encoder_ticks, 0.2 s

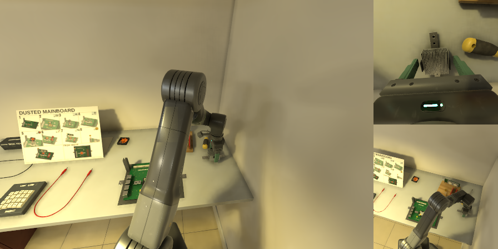R joints 50 47 78 0 55 61, 358 -464 32, 0 0 -100, 93 -37 0, 88. Torso joints 432. Base. Camera -91 -44 651, 72 -39 -57, -48 -88 0
2621,2580,2938,2047,2671,2746,88,432,0,0,2048

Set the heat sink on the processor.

2621,2580,2937,2047,2673,2746,58,432,0,0,2048
